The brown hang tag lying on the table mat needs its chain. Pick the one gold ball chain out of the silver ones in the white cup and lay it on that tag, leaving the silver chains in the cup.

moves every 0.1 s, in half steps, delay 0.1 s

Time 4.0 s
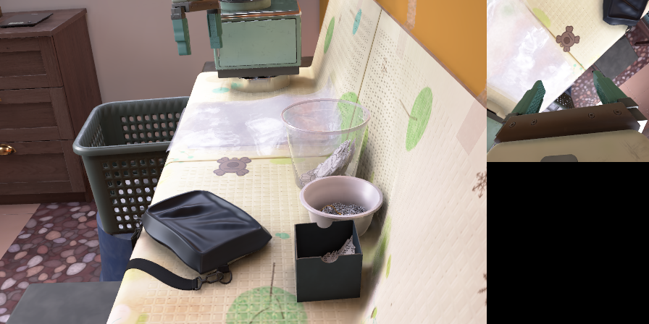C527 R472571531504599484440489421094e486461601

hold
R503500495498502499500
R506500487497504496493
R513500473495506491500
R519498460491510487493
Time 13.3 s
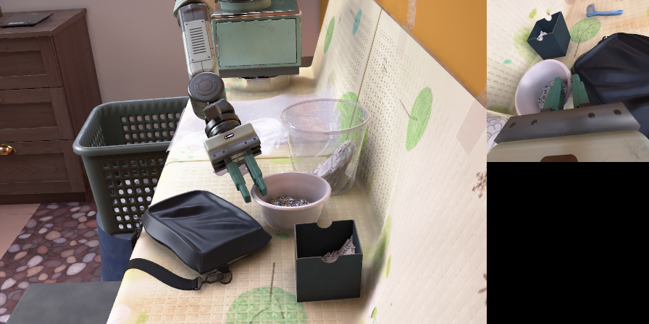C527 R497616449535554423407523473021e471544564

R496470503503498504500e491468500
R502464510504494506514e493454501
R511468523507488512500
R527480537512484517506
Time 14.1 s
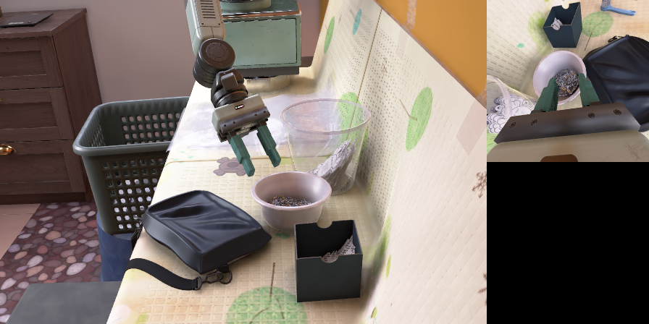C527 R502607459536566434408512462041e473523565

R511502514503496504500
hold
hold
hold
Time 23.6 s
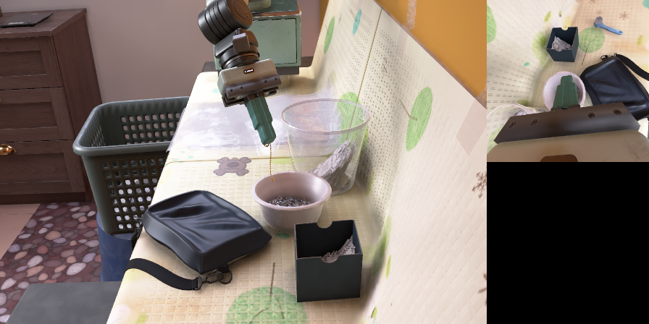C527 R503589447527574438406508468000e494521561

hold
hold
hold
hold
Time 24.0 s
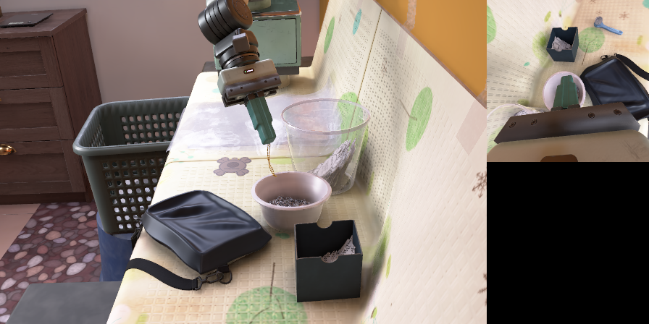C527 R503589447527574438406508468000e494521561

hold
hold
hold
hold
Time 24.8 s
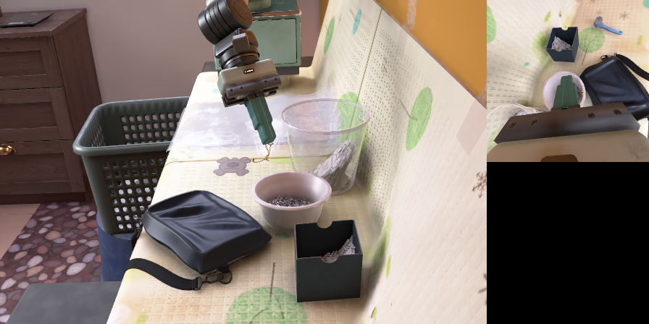C527 R503589447527574438406508468000e494521561

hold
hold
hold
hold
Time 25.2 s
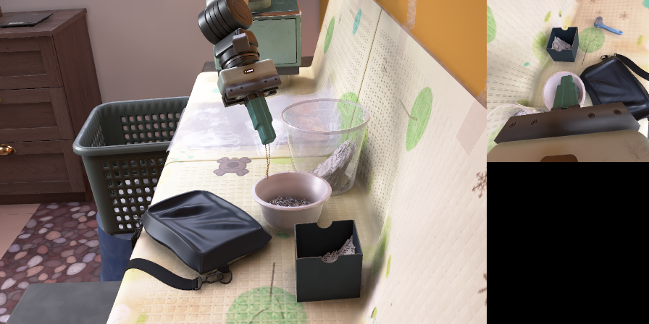C527 R503589447527574438406508468000e494521561

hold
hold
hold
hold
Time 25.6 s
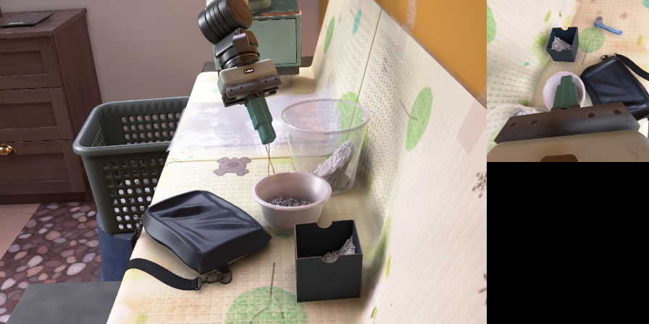C527 R503589447527574438406508468000e494521561

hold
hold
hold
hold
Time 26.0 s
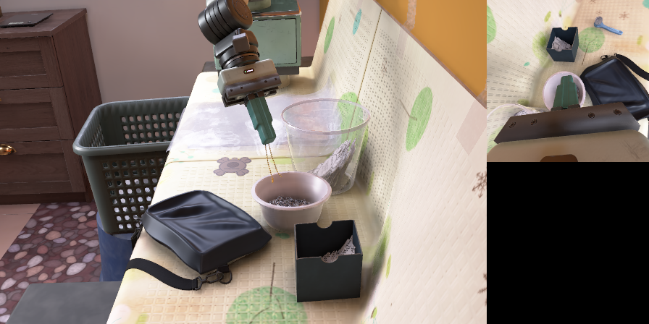C527 R503589447527574438406508468000e494521561

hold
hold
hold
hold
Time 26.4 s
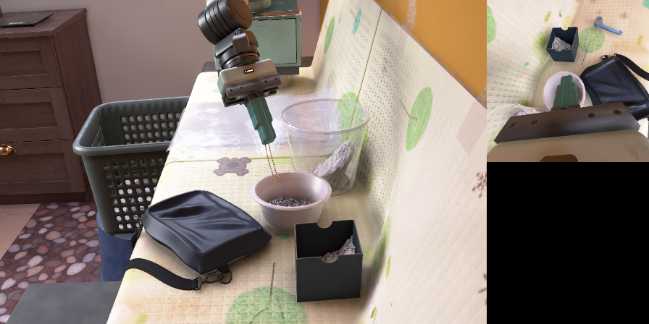C527 R503589447527574438406508468000e494521561

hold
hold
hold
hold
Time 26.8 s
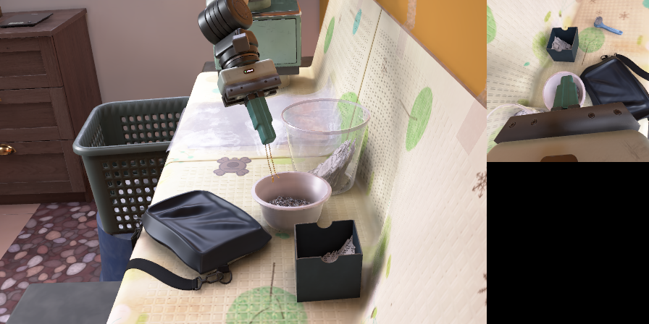C527 R503589447527574438406508468000e494521561

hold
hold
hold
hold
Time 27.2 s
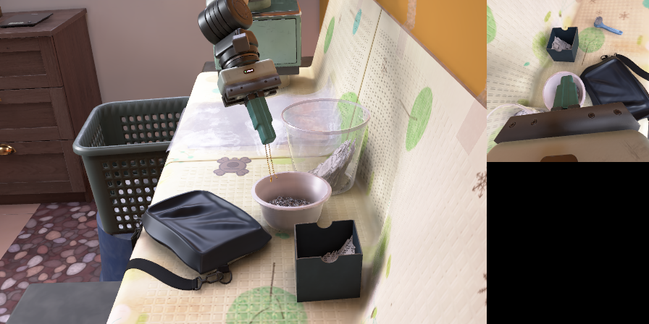C527 R503589447527574438406508468000e494521561

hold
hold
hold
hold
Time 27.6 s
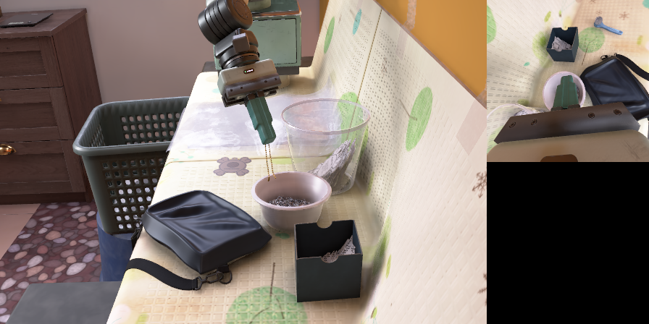C527 R503589447527574438406508468000e494521561

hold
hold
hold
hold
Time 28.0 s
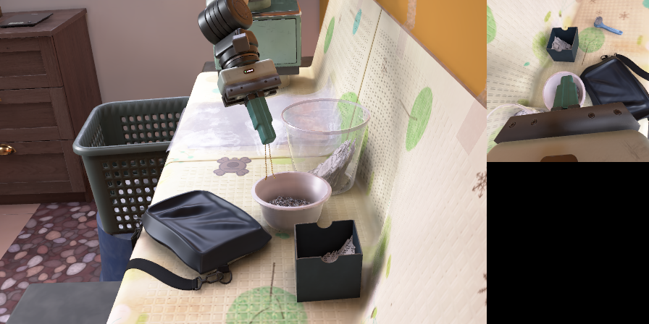C527 R503589447527574438406508468000e494521561

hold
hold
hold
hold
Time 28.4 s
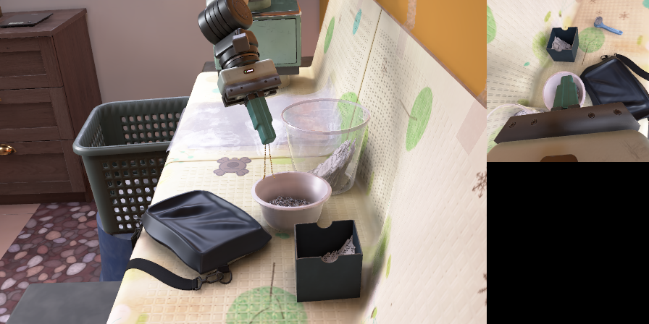C527 R503589447527574438406508468000e494521561

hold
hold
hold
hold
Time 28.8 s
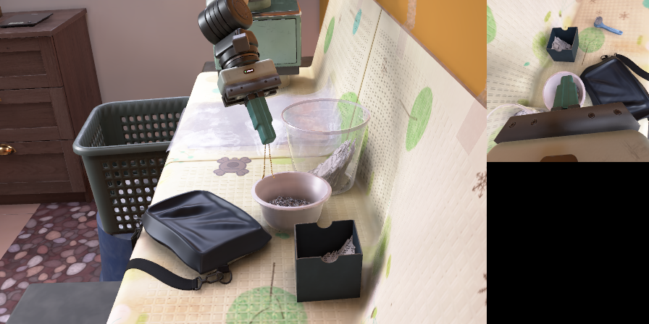C527 R503589447527574438406508468000e494521561

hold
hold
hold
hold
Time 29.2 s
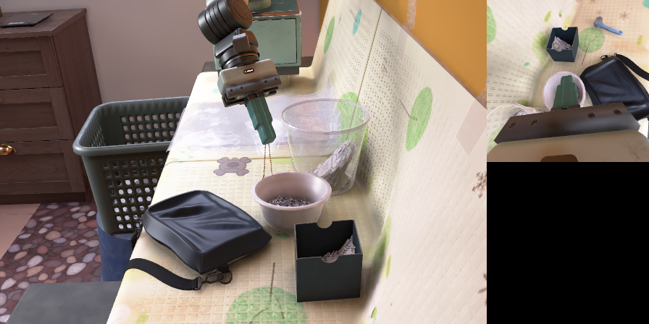C527 R503589447527574438406508468000e494521561

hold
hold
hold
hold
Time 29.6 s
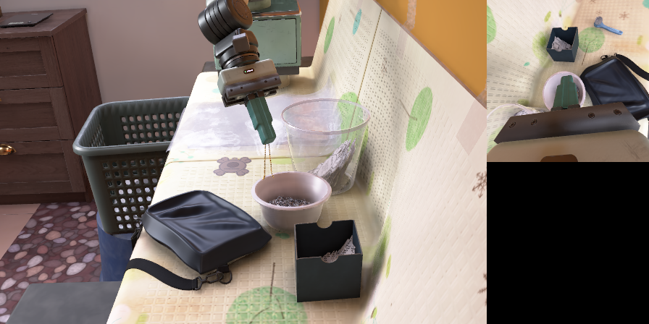C527 R503589447527574438406508468000e494521561

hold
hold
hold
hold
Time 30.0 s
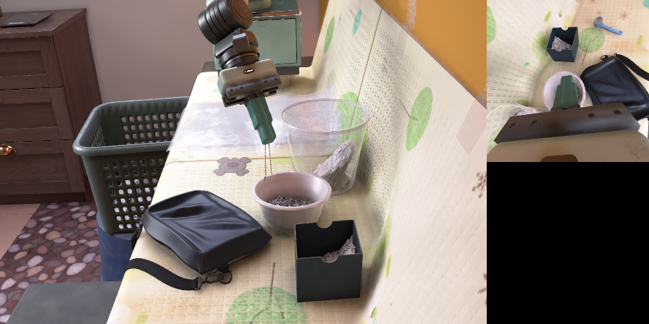C527 R503589447527574438406508468000e494521561

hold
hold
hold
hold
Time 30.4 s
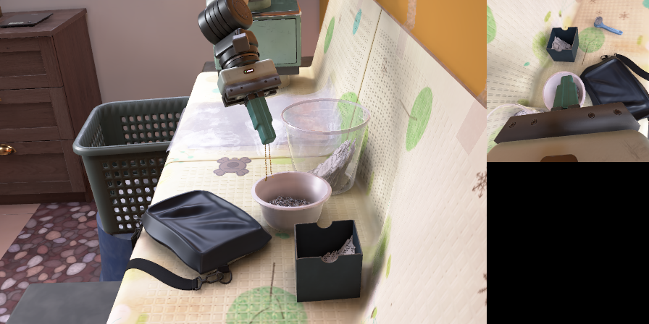C527 R503589447527574438406508468000e494521561

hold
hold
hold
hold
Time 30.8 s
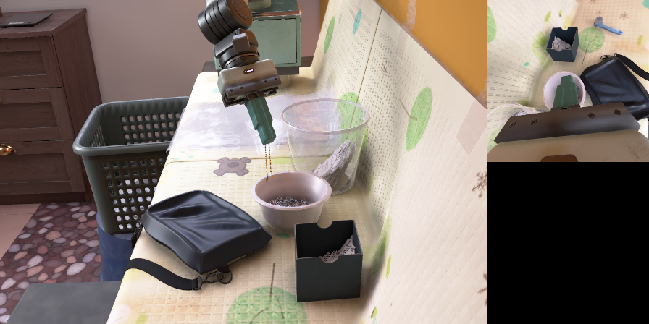C527 R503589447527574438406508468000e494521561

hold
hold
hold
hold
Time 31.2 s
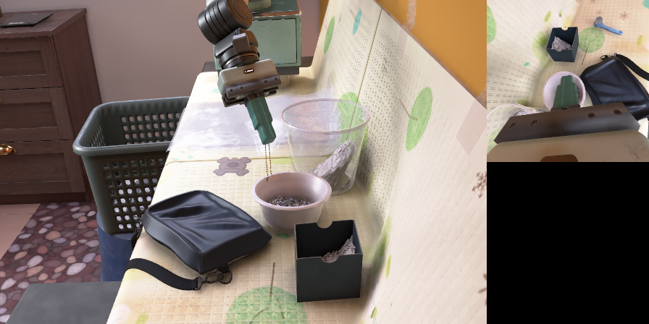C527 R503589447527574438406508468000e494521561

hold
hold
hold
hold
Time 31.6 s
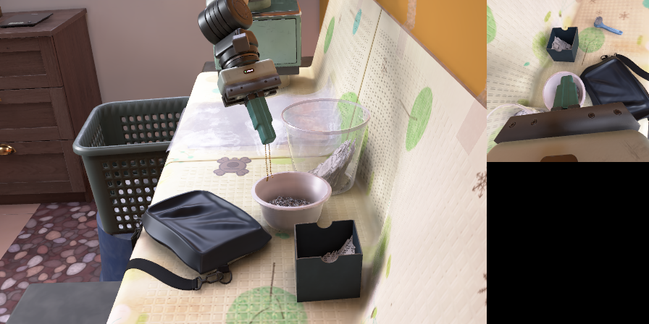C527 R503589447527574438406508468000e494521561

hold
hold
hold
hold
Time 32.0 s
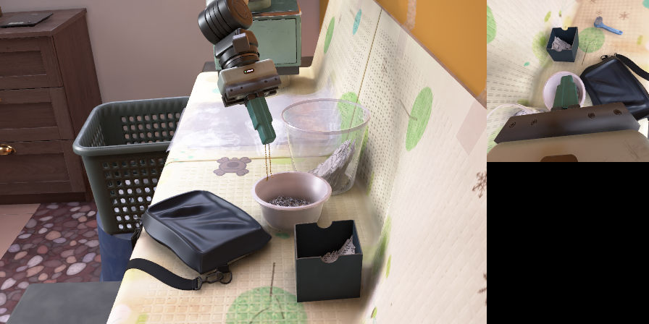C527 R503589447527574438406508468000e494521561

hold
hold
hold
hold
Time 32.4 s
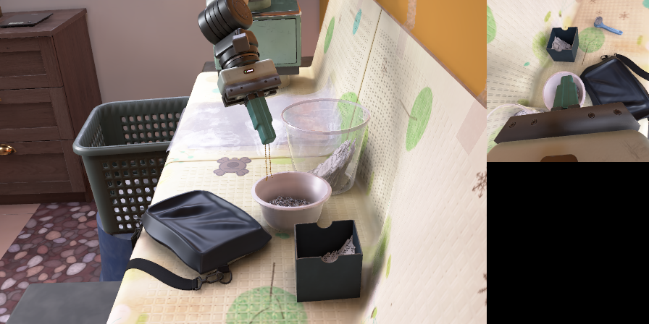C527 R503589447527574438406508468000e494521561

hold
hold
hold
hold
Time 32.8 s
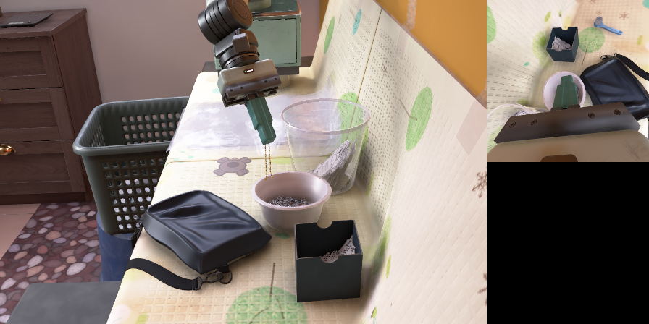C527 R503589447527574438406508468000e494521561

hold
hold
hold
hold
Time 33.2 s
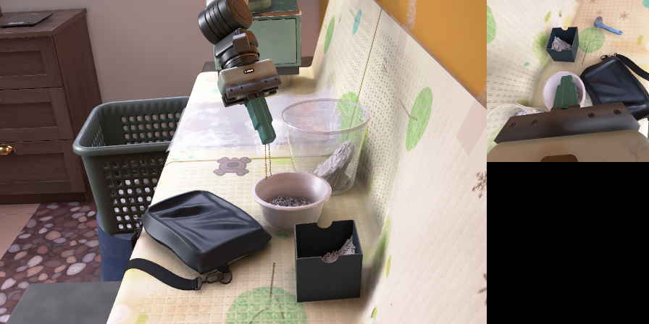C527 R503589447527574438406508468000e494521561

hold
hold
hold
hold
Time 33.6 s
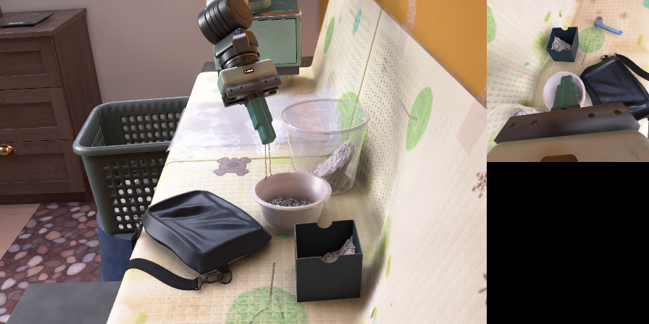C527 R503589447527574438406508468000e494521561

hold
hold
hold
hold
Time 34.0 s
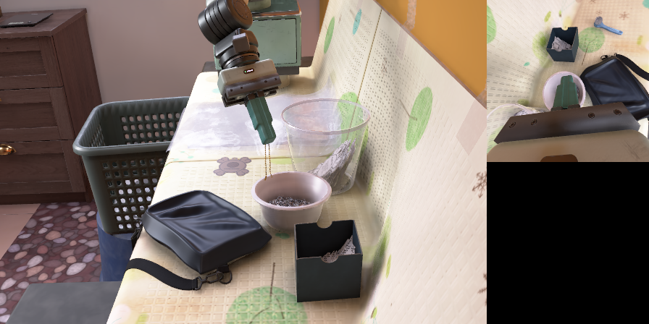C527 R503589447527574438406508468000e494521561

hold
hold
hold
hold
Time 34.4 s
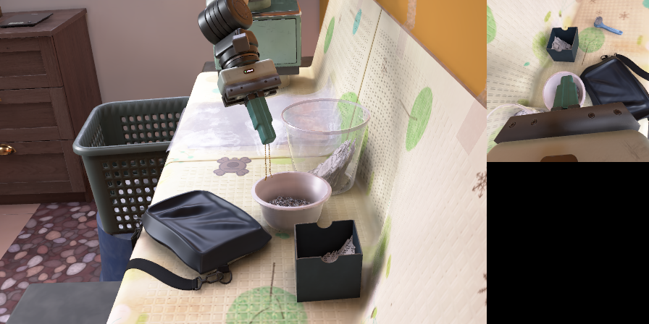C527 R503589447527574438406508468000e494521561

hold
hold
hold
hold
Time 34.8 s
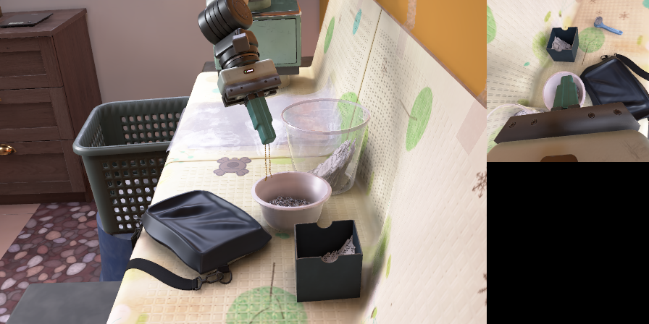C527 R503589447527574438406508468000e494521561

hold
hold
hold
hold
R497500507
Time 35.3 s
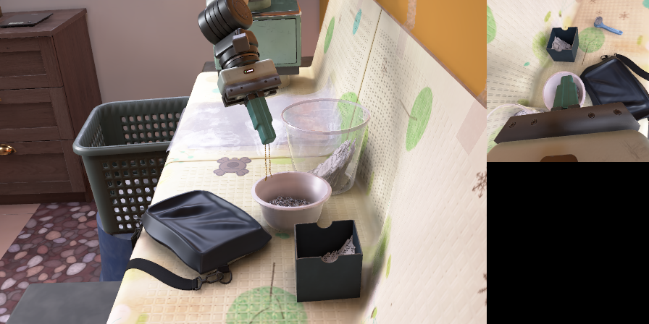C527 R503589447527574438406508468000e494521561

R493500519
R488498541499500502500
R483500560496500503500
R480506581496498503500
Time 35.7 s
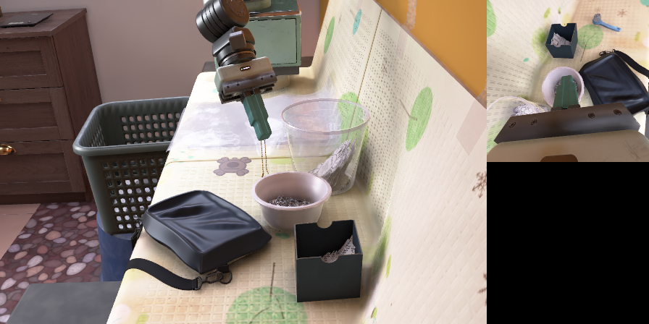C527 R501589453526573437405507468000e492514563

R476514595498498504500
R474522603498498504500
R474528603
R474534603499498502500
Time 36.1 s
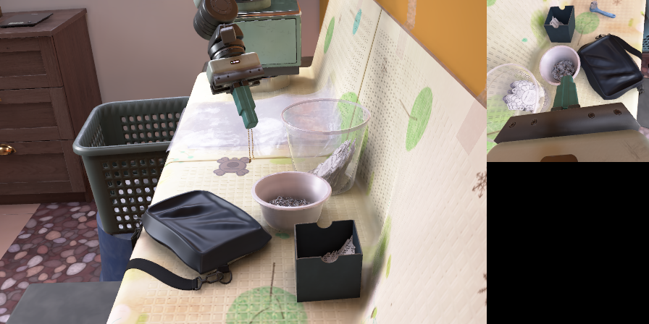C527 R496592473525572436406503467000e475498572

R476538599496498503500e368530556
R477542593e385542552
R478544589497500501500
R481542579
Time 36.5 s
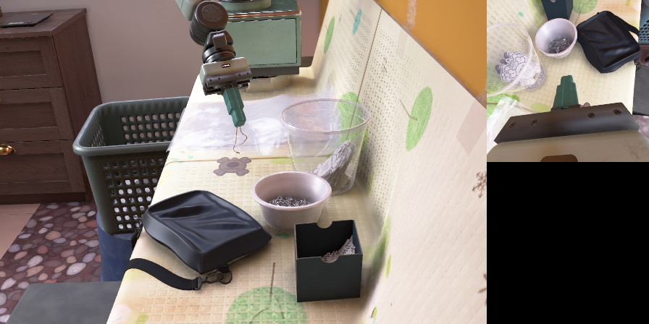C527 R490600494524571434406501467000e447503583

R485534561
R490524540500498500500
R494516526
R497506512500500500500
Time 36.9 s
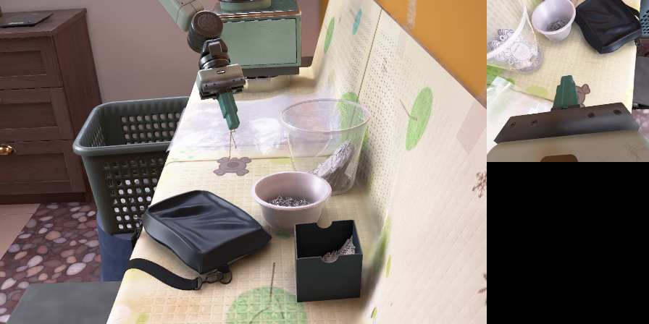C527 R487607506524571434406500466000e433511591

R498502504
hold
hold
hold
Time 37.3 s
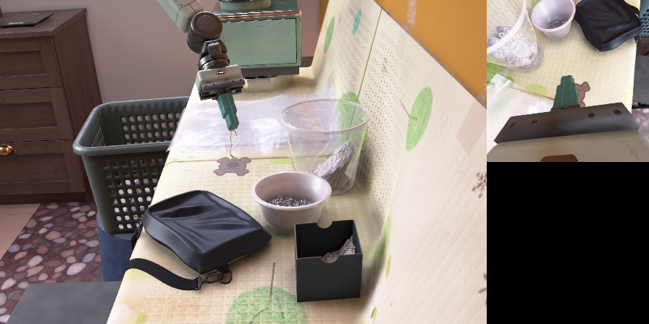C527 R487607507524571434406500466000e432512592

hold
hold
hold
hold
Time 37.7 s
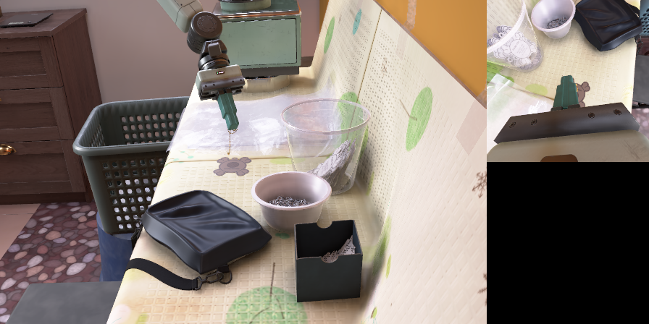C527 R487607507524571434406500466000e432512592

hold
hold
hold
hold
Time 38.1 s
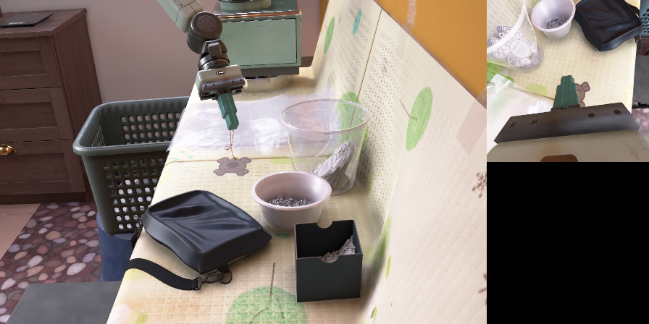C527 R487607507524571434406500466000e432512592

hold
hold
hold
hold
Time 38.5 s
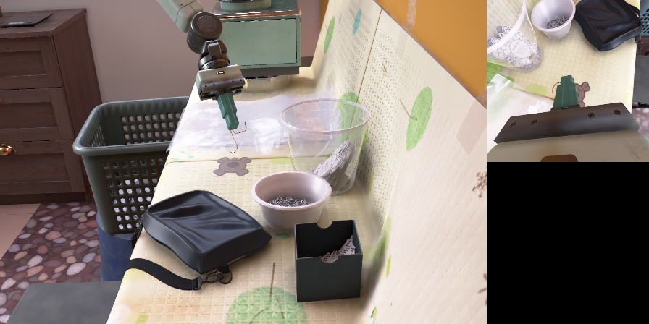C527 R487607507524571434406500466000e432512592

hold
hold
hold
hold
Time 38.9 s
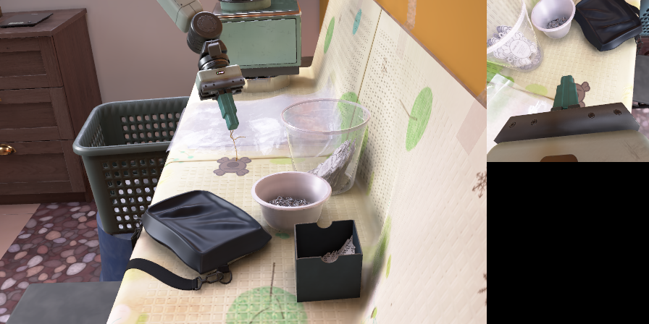C527 R487607507524571434406500466000e432512592

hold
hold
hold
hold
